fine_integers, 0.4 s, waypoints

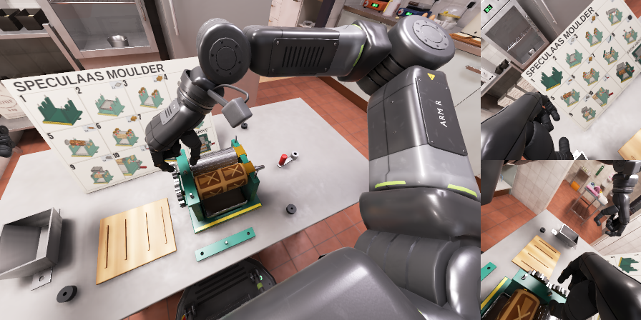R 365 -13 979, -1 -1 -100, 0 100 -1, 18, tips 15 24 124, 16 70 126, 7 43 74, -10 40 66, -22 39 60. L 439 263 1013, 0 0 -100, -98 19 0, 17, tips 17 -24 106, 17 -69 107, 6 -44 74, -10 -40 66, -21 -40 59. Base. Camera 141 -32 1265, 53 -29 -80, -40 -91 6
36458,-1338,97906,72,-31345,101,1806,1507,2385,12422,1557,7035,12574,666,4346,7388,-980,4019,6607,-2152,3868,5994,43882,26349,101320,19990,-24219,46,1747,1730,-2402,10621,1715,-6924,10736,624,-4375,7400,-969,-4042,6591,-2098,-3951,5917,0,0,0

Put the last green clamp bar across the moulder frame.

36451,-1382,101872,72,-31346,101,1794,1497,2431,12422,1554,7026,12571,664,4353,7406,-986,4022,6614,-2130,3862,5994,43867,26343,101321,19995,-24227,36,1764,1725,-2411,10612,1715,-6914,10730,625,-4400,7406,-972,-4045,6607,-2152,-3949,5848,2,0,1
